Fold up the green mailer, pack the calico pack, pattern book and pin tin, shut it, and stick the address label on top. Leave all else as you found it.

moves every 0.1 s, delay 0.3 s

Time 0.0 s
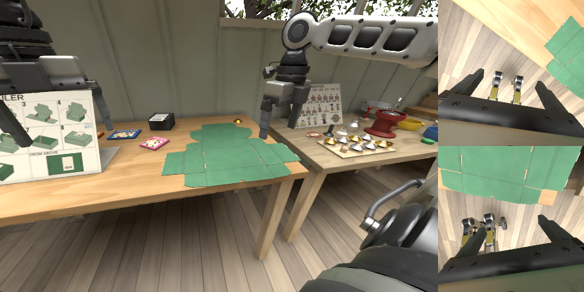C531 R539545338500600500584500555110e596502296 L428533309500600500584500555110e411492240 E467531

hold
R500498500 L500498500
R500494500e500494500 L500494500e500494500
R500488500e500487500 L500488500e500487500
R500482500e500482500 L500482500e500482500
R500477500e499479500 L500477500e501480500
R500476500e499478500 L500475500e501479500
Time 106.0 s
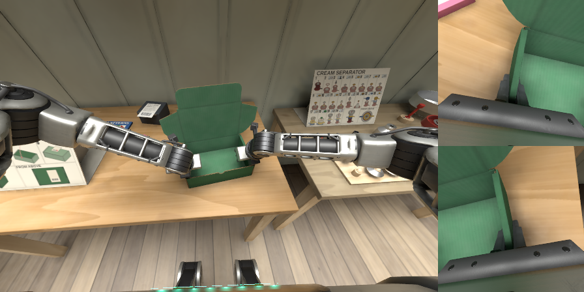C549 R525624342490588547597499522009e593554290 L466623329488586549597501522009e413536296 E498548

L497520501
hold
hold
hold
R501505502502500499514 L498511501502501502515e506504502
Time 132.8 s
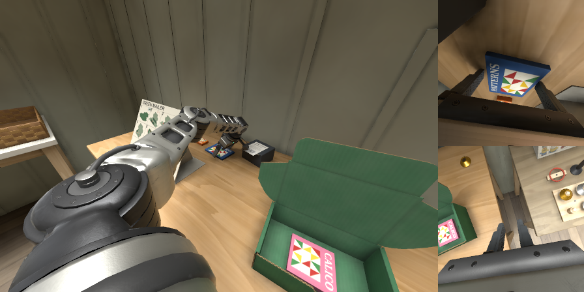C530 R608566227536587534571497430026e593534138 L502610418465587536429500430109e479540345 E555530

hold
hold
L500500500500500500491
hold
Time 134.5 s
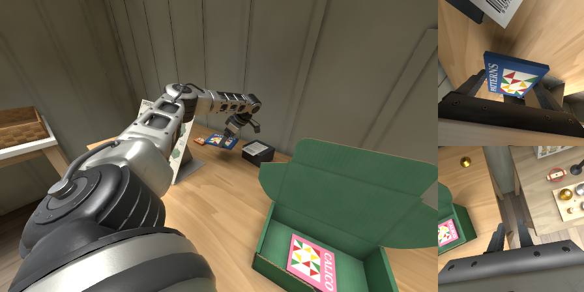C530 R608566227536587534571497430026e593534138 L505583397454587520461501408099e472525344 E555530

L508472432499460500500e493475494
L510472432499459500500e490475493
L512473433499458500500e487482494
L515474435499457500500e484491496
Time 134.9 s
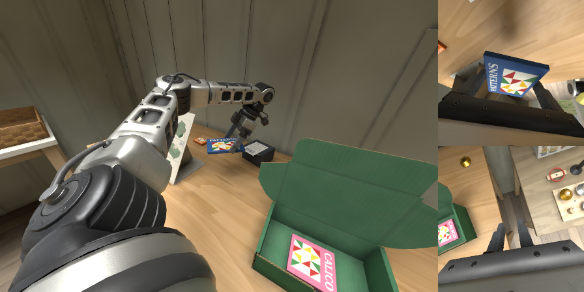C531 R608566227536587534571497430026e593534138 L508571367451587492518501402099e469520343 E555530

L517476438499456500500e481494496
L518478443499455500500e479495496
L520479446498455500500e478501497
L521479448498455499500e478506498
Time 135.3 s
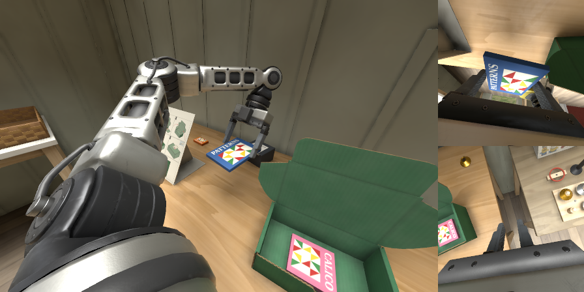C530 R608566227536587534571497430026e593534138 L513559339465587465572501431099e463512341 E555530

L521479450499455499500e479507498
L521479451499456499500e482504497
L521480452499456499500
L521480453499455499500
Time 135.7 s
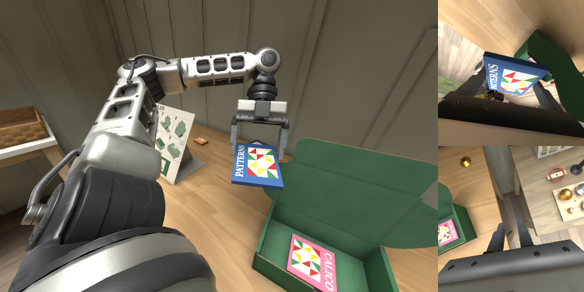C531 R608566227536587534571497430026e593534138 L521550316495587451600501490099e454512339 E555530

L520480456498458499500
L512487473498474499500
L505495490
hold
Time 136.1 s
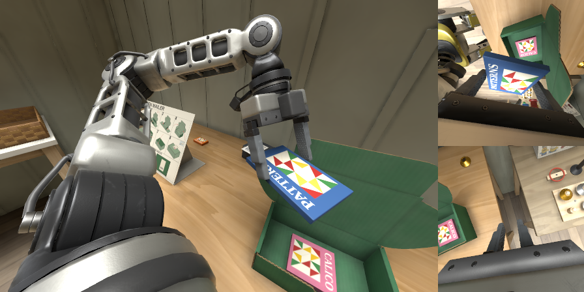C531 R608566227536587534571497430026e593534138 L530542296526587459584500554099e448511337 E555530

hold
hold
hold
B497500505
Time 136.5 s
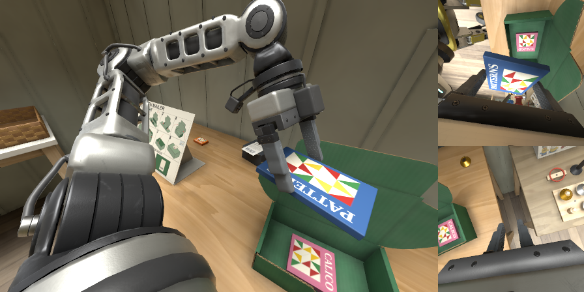C531 R608566227536587534571497430026e593534138 L532540291533587462576500565099e448507336 E555530

B489500517
B479499534
R498499500 L497499500 B469499550
R499499501 L498499500500499500500 B463498560
B461498563
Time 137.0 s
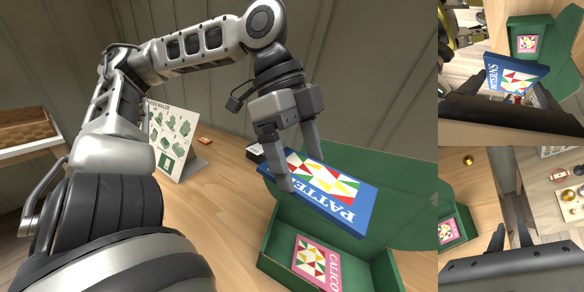C531 R608566227536587534572498430026e593534137 L532540291532587462576500565099e450507337 E555530

B463498560
B468498552
B477499538
R501501499 B489500519
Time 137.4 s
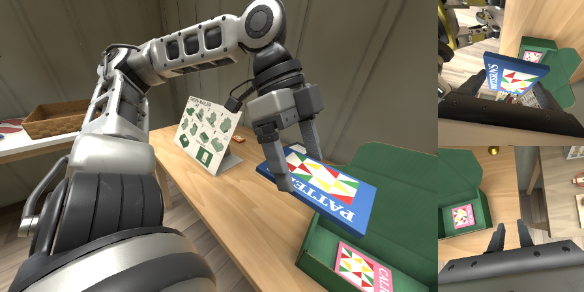C531 R608566227536587534572497430026e594534138 L532540291533587462575500566099e448507336 E555530

hold
hold
L501500500500501500500
hold
